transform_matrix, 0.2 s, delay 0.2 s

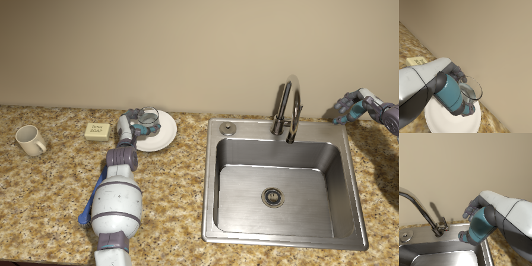R 560 -784 215, 49 28 -83, 45 -89 -4, 41, tips 21 27 153, 30 88 155, 6 88 154. L 1051 -342 86, 10 -87 -49, -99 -12 1, 69, tips 22 -11 153, 29 -101 155, 6 -100 155. Camera 272 66 1202, 44 -37 -81, -66 -75 -1
right matrix: 0.751 0.447 0.486 0.560 0.349 -0.894 0.283 -0.784 0.560 -0.043 -0.827 0.215; gripper: 0.041; thumb: 0.021 0.027 0.153; index: 0.030 0.088 0.155; middle: 0.006 0.088 0.154
left matrix: 0.065 -0.993 0.100 1.051 -0.487 -0.119 -0.865 -0.342 0.871 0.008 -0.491 0.086; gripper: 0.069; thumb: 0.022 -0.011 0.153; index: 0.029 -0.101 0.155; middle: 0.006 -0.100 0.155

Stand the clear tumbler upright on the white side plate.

right matrix: 0.751 0.447 0.486 0.560 0.349 -0.894 0.283 -0.784 0.561 -0.042 -0.827 0.215
left matrix: 0.065 -0.993 0.100 1.050 -0.486 -0.119 -0.866 -0.342 0.871 0.007 -0.490 0.077; gripper: 0.054; thumb: 0.024 -0.038 0.150; index: 0.030 -0.082 0.153; middle: 0.006 -0.090 0.153
